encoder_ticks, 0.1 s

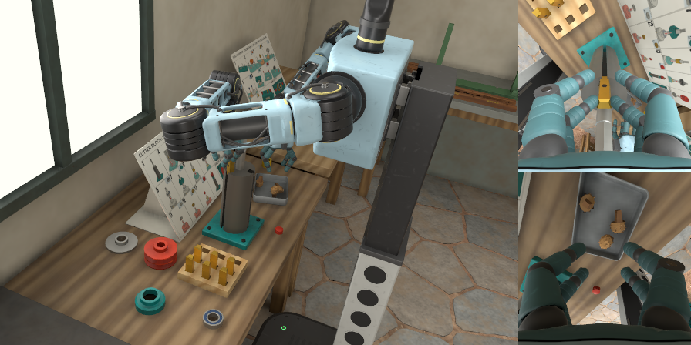R joints 77 65 -125 125 54 -57 -143, 295 -247 131, 0 0 -100, -81 -59 0, 44, tips 19 -30 131, 19 30 131, -19 30 131, -19 -30 131. L joints 75 30 -89 114 -101 85 53, 366 32 281, -5 -8 -100, 87 -50 0, 23, tips 19 20 131, 19 -20 131, -19 -15 130, -19 14 129. Torso joints 811. Base. Camera -80 1073 954, 26 -80 -53, -92 -37 11
2919,2787,625,3470,2657,1398,422,44,19,-30,131,19,30,131,-19,30,131,-19,-30,131,2902,2392,1031,3341,894,3011,2654,23,19,20,131,19,-20,131,-19,-15,130,-19,14,129,811,0,0,2048

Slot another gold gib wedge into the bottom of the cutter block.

2919,2787,624,3470,2657,1398,422,44,19,-30,131,19,30,131,-19,30,131,-19,-30,131,2867,2404,1022,3326,877,2964,2627,23,19,19,131,19,-20,131,-19,0,123,-19,-2,122,811,0,0,2048
